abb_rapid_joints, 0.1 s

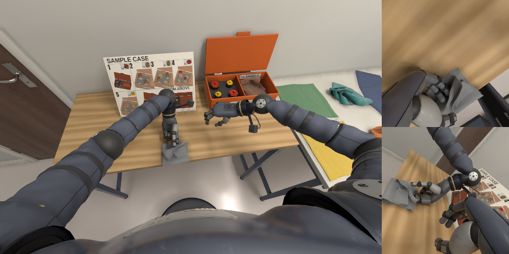R joints 33 57 -55 104 101 -38 -53, 471 -158 966, 11 29 -95, 33 89 31, 27, tips 15 26 124, 23 68 125, 6 68 126, -10 40 66, -22 39 59. L joints 51 0 -62 44 65 -106 37, 421 24 893, -95 5 -32, -32 2 95, 30, tips 15 -23 124, 24 -71 125, 6 -65 124, -10 -41 64, -21 -39 59. Torso joints 830. Base. Head -8 58. Camera 115 -10 1527, 53 -7 -85, -14 -99 0
T_ROB_R: MoveAbsJ [33.2,57.2,-55.1,103.7,100.7,-38.1,-53.3], vmax, fine, tool0;
T_ROB_R: g_MoveTo 26.5;
T_ROB_R: Set_thumb [15.0,26.3,124.4];
T_ROB_R: Set_index [23.5,67.8,125.3];
T_ROB_R: Set_middle [6.4,67.9,125.6];
T_ROB_R: Set_ring [-9.8,40.0,65.9];
T_ROB_R: Set_little [-21.7,39.2,59.3];
T_ROB_L: MoveAbsJ [50.9,0.2,-62.3,44.3,65.0,-106.5,36.6], vmax, fine, tool0;
T_ROB_L: g_MoveTo 29.5;
T_ROB_L: Set_thumb [14.9,-23.1,124.4];
T_ROB_L: Set_index [23.7,-70.5,125.5];
T_ROB_L: Set_middle [5.9,-64.7,123.7];
T_ROB_L: Set_ring [-9.6,-40.7,63.8];
T_ROB_L: Set_little [-21.2,-39.5,59.1];
Set_torso [830.1];
Set_base [0.0,0.0,0.0];
Set_head [-7.9,58.1];

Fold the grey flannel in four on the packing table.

T_ROB_R: MoveAbsJ [33.3,56.9,-55.1,103.3,100.8,-38.3,-53.4], vmax, fine, tool0;
T_ROB_R: g_MoveTo 26.7;
T_ROB_R: Set_thumb [15.2,25.8,124.9];
T_ROB_R: Set_index [23.6,68.3,125.3];
T_ROB_R: Set_middle [6.5,67.8,125.7];
T_ROB_R: Set_ring [-9.9,40.6,65.8];
T_ROB_R: Set_little [-21.3,39.3,58.6];
T_ROB_L: MoveAbsJ [51.8,0.5,-65.0,43.4,67.8,-105.4,36.5], vmax, fine, tool0;
T_ROB_L: g_MoveTo 34.9;
T_ROB_L: Set_thumb [15.1,-23.4,124.6];
T_ROB_L: Set_index [23.7,-69.8,125.9];
T_ROB_L: Set_middle [5.9,-78.7,124.7];
T_ROB_L: Set_ring [-9.6,-40.7,65.8];
T_ROB_L: Set_little [-21.0,-39.5,59.3];
Set_base [0.1,0.0,0.0];
